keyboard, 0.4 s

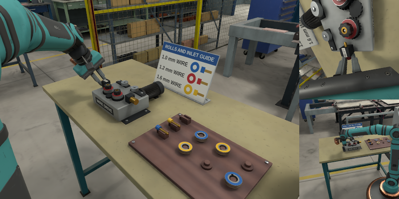R -208 375 798, 35 88 31, -66 47 -58, 14. Camera 443, -1 51 86, 100 2 0

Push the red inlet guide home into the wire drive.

> a2 r2 w1 z12
